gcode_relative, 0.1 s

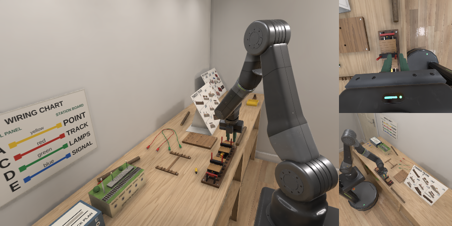R 356 -346 113, 0 -26 -97, -100 -1 0, 20. Base. Camera 149 589 651, 49 -79 -38, -86 -51 -6

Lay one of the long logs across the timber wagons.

G91 G1 X9.8 Y11.0 Z10.4 A0.7 B0.0 C0.0 S20.5
